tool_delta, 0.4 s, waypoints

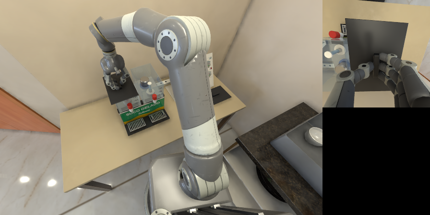R -245 544 548, -4 100 -2, -90 -5 -42, 10, tips 0 -18 175, 30 16 178, 0 16 177, -30 16 178. Base. Camera 921, 0 82 57, 100 0 0

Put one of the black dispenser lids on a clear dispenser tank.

R501501499500500500490t500522490i500487495m500489496r500487495 B556500499
